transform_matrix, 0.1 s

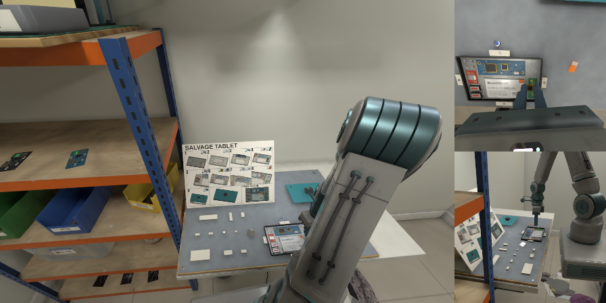R 314 -239 61, 0 -1 -100, 5 -100 1, 13. Base. Camera 9 136 731, 79 -12 -61, -16 -99 0
matrix: 0.999 0.052 0.001 0.314 0.052 -0.999 -0.005 -0.239 0.000 0.005 -1.000 0.061; gripper: 0.013
base: 0.000 0.000 0.000

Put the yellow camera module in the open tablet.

matrix: 1.000 -0.009 0.000 0.334 -0.009 -1.000 -0.005 -0.186 0.000 0.005 -1.000 0.060; gripper: 0.010
